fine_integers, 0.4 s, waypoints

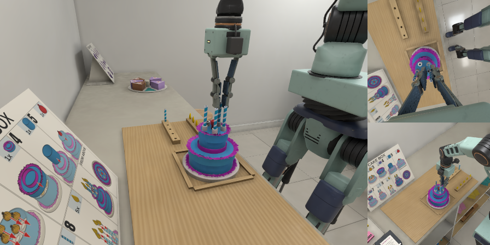R 436 10 204, 0 0 -100, -100 1 0, 13. Base. Camera 708 508 383, -29 -87 -40, -95 31 2
43589,1021,20377,22128,-22294,44,1349,0,0,0

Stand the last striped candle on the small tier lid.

44519,-1972,25676,22108,-22253,-11,1350,-47,18,-1
